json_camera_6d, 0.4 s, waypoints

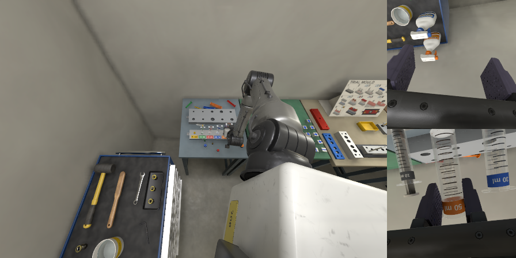R 249 -9 919, 1 -42 91, -100 -1 1, 30. L -326 530 -26, 0 51 86, -32 82 -48, 94. Base. Head -71 60. Camera 920, 0 -51 -86
{"right": {"position": [0.249, -0.009, 0.919], "rotation": [-0.010, 0.908, 0.419, -1.000, -0.014, 0.007], "gripper": 0.030}, "left": {"position": [-0.326, 0.530, -0.026], "rotation": [0.946, 0.280, -0.164, -0.324, 0.816, -0.479], "gripper": 0.094}, "base": [0.000, 0.000, 0.000], "head": [-1.241, 1.040]}

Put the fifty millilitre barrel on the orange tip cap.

{"right": {"position": [0.248, -0.007, 0.925], "rotation": [-0.010, 0.908, 0.419, -1.000, -0.014, 0.007], "gripper": 0.022}, "left": {"position": [-0.326, 0.530, -0.025], "rotation": [0.946, 0.280, -0.165, -0.324, 0.816, -0.478], "gripper": 0.094}, "base": [0.000, 0.000, 0.000], "head": [-1.239, 1.040]}
